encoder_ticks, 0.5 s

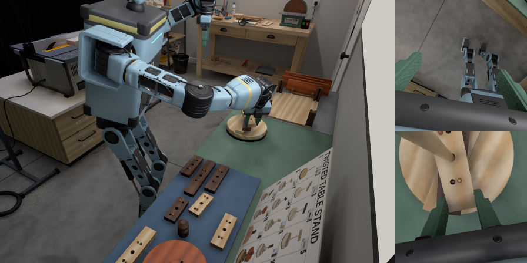R joints 87 18 -81 64 87 -79 -58, 562 -79 82, -5 25 -97, 98 21 0, 38. L joints 122 57 -76 129 -63 106 -103, 305 238 351, 1 0 -100, 0 -100 0, 110. Torso joints 497. Base. Camera 422 -1058 687, -9 82 -57, 99 13 3
3034,2257,1129,2780,3043,1150,1382,38,3432,2699,1178,3519,1334,3249,876,110,497,0,0,2048

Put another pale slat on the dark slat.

3033,2260,1129,2783,3042,1150,1384,57,3433,2700,1179,3519,1335,3249,877,110,497,0,0,2048
